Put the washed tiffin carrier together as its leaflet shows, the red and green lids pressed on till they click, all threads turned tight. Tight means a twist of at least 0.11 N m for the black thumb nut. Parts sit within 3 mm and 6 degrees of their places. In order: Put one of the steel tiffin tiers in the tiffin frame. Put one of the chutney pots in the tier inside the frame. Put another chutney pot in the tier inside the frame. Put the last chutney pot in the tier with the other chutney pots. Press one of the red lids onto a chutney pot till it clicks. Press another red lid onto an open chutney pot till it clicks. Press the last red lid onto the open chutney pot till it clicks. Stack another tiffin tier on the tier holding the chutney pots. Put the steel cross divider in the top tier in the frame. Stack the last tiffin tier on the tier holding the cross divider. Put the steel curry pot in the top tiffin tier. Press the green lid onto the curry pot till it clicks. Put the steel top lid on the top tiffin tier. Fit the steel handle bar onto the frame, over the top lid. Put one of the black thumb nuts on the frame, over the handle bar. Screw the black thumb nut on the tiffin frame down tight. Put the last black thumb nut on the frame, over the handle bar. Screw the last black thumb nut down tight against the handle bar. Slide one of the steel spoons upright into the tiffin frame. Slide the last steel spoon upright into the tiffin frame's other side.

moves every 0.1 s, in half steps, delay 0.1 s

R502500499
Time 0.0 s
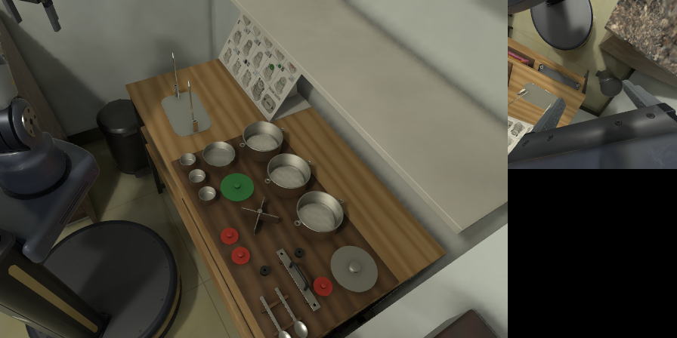C554 R358647476501600499403501523110e372553400

B501499497
B503497489
R502498499 B505493478
B507490466
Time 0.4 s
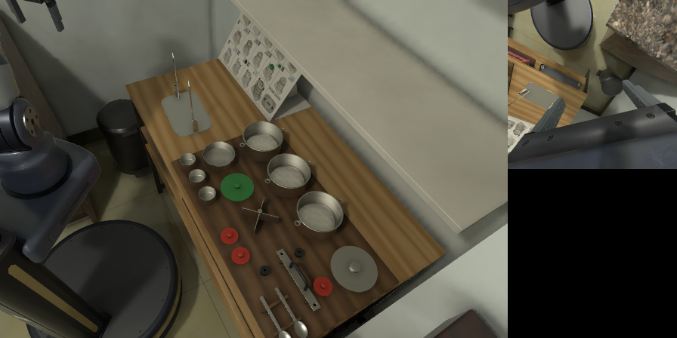C554 R362647477501600499403501525110e374553400

B509487456
B511484447
B513482440
B515480433
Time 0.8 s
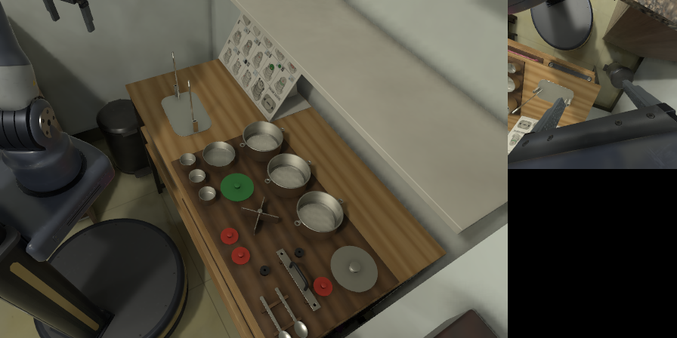C554 R385647480501600499408501539110e385553402

B515478427
B516477424
B516477424
B516476422
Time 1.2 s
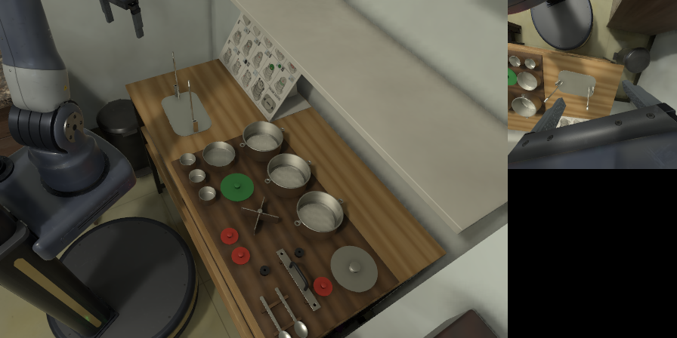C554 R423647478500600499419501558110e405553402

B516477423
B515479429
B514479432
B512482440
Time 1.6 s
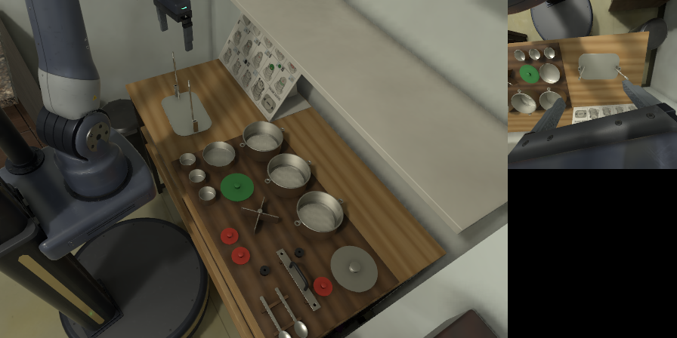C554 R460647467500600499434501576110e425553398

B511484448
B510487456
B508490465
B505494477
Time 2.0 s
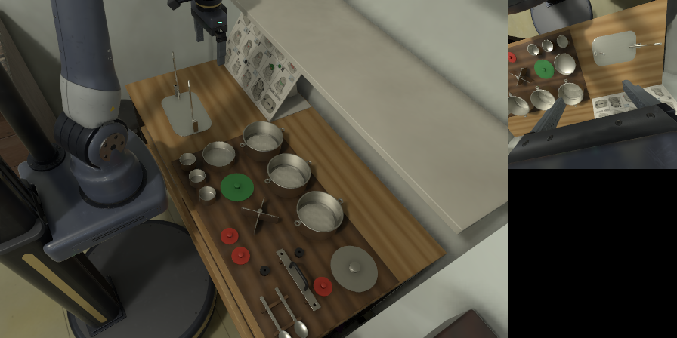C554 R484647455500600499448501585110e441553391

B502497489
hold
hold
hold
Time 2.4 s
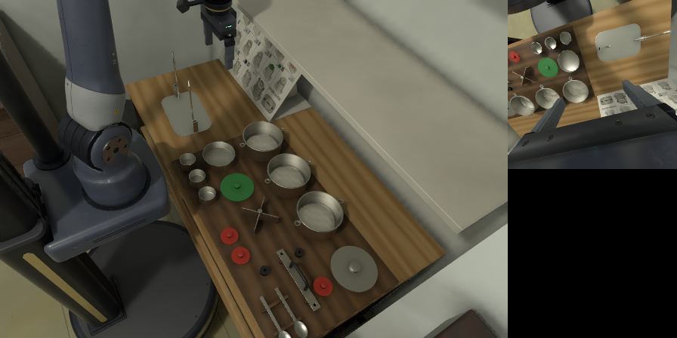C554 R487647453500600499449501586110e442553390

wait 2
R499508498e500510500
R499524498e500526500
R501540497e500538500
R501550497e502542504
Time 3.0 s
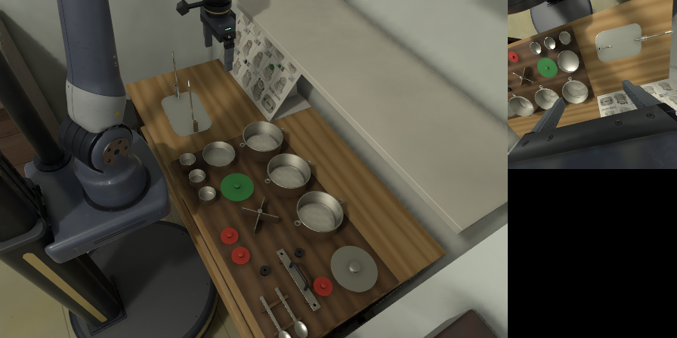C554 R486651453500600499449501586110e442557390

R499546498e502540504
R499542498e501540502
R499538498e500540500
R501538497e500540500
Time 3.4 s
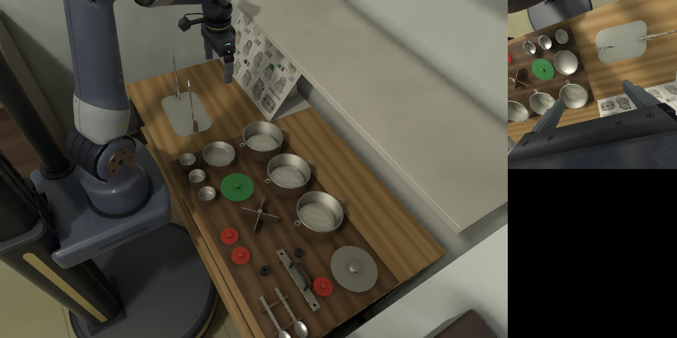C554 R486660453500600499449501586110e442564390

R502538499e500540500
R500536500e500540500
R499532498e498540496
R499520498e497534495
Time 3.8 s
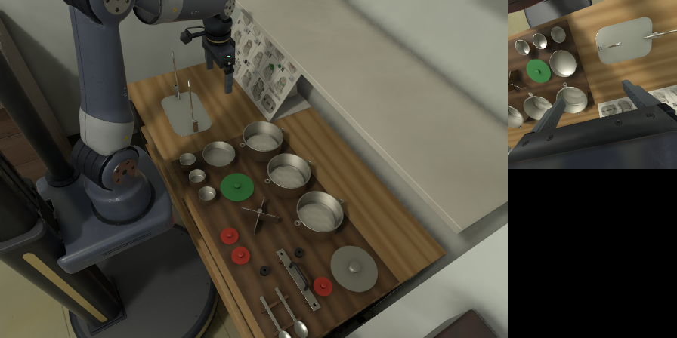C554 R487669453500600499449501586110e442573390

hold
hold
hold
hold
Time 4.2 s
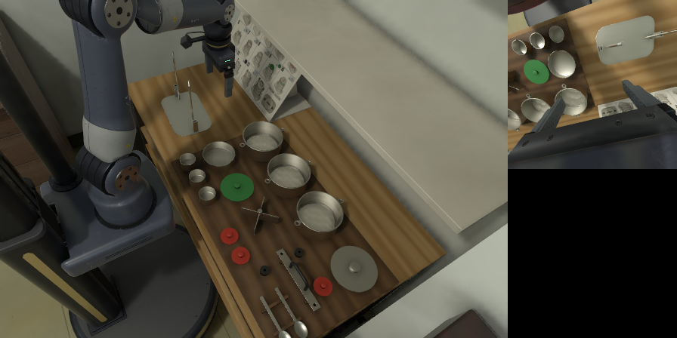C554 R486671453500600499449501586110e442577390

hold
R513502485500500500460
R526504470500500500460
R543508455500500500460
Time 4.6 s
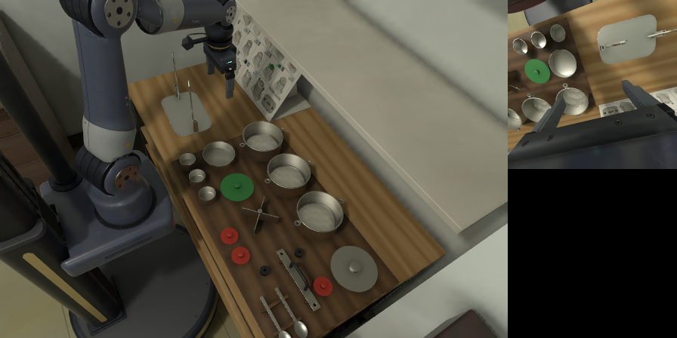C554 R488672451500600499449501586104e442577390

R554516446500500500460
R561530436500500500460
R562540433502500499460
R563546433501502497460
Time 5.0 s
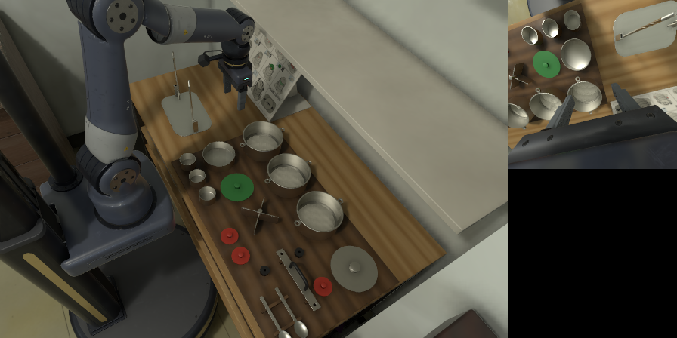C554 R502678437499600500449500586064e447578387

R563550433499502498463
R562554435
R561552438
R561552436
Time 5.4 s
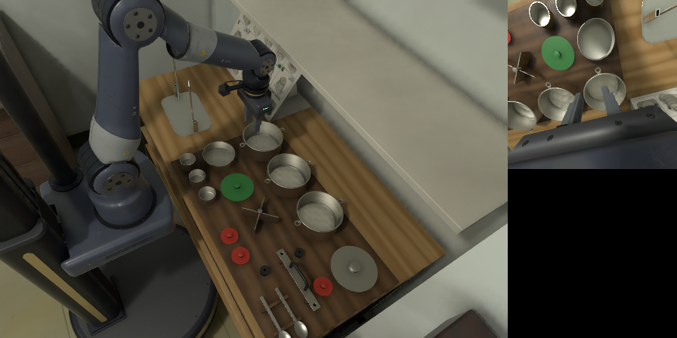C554 R514688425499600500450500587032e454580387

R562552435
R562548435
R564544434
R565536432
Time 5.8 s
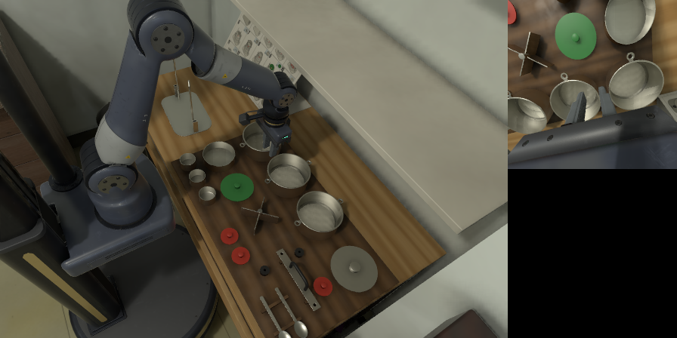C554 R527699410499600500450500586027e466584386

R568530428
R568520428
R570512427499502498500
R564504434
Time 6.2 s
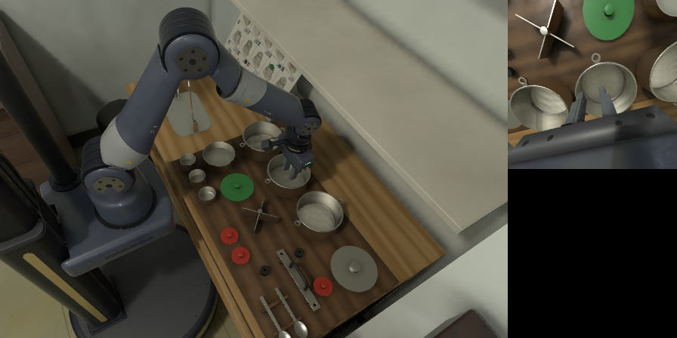C554 R543705395499600500450500587027e478590381

R554500441
R541498456
R527498472
R511498486
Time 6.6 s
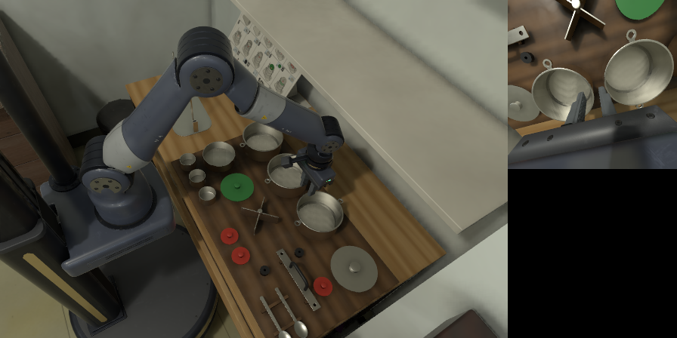C554 R554706383500600500451500587027e486595376

R504498494
hold
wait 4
R497498499
hold
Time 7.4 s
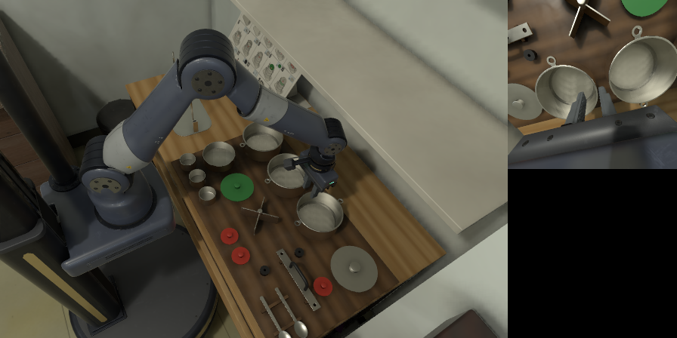C554 R555706382500600500451500587027e487596375

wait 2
R495512503500498500500
R494528505
R495536504500498500500
R496534502
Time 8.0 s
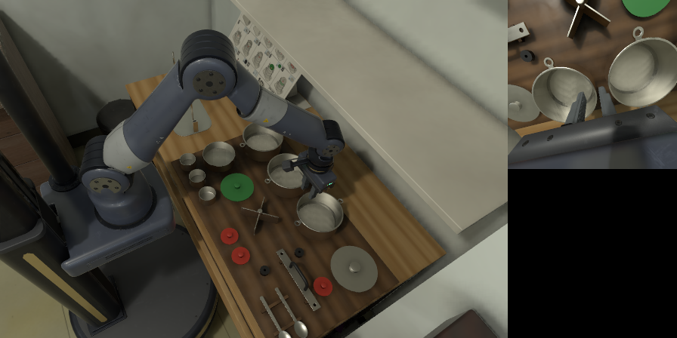C554 R554709383500600500450500586027e488597376

R498530501
R500526500
R498516501
hold
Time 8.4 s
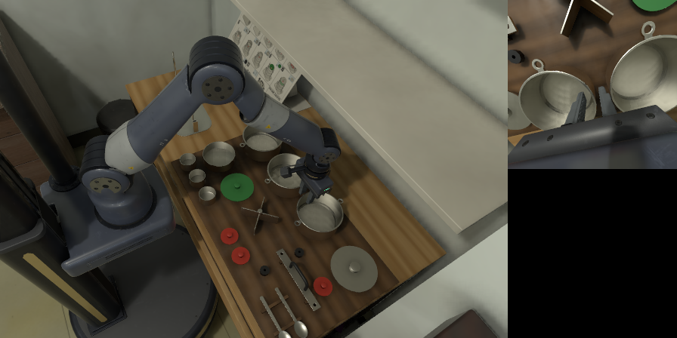C554 R554716383500600500449500586027e491600376

hold
R499498498
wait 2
R499498498502500499474
hold
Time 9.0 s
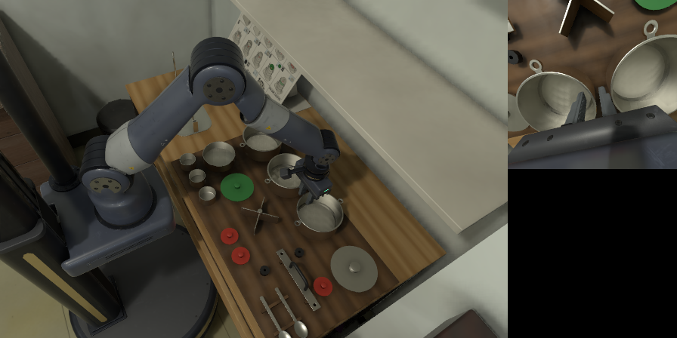C554 R554716383500600500449500586027e491600376

R497500499500500500500
R498500501
hold
hold
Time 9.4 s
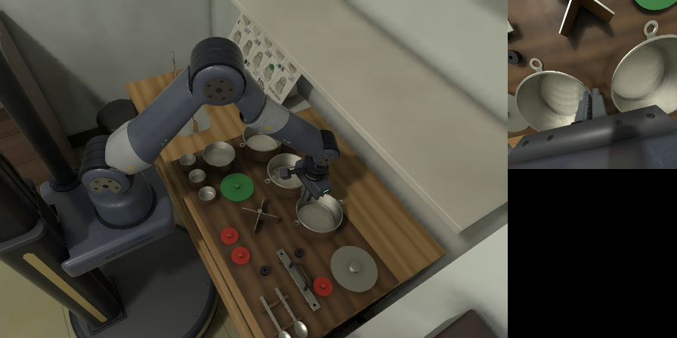C554 R554717383500600500449500586005e491600376

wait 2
R493482499500498500500
R484462499500494500500
R465444496500488500500
R444434493500482500500
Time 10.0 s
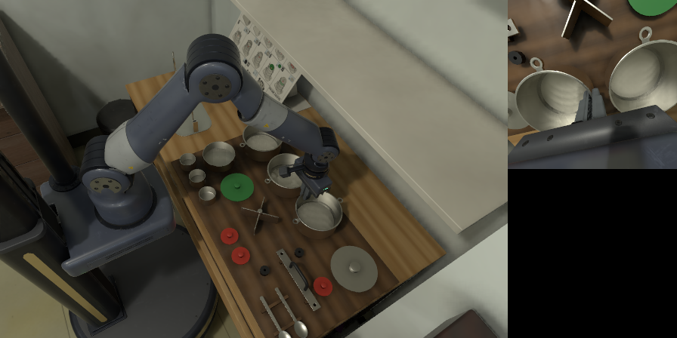C554 R552713383500600500448500585004e488597376

R428426492499476498500
R423424492500474500500
R420420494498472501500
R418420494498472501500
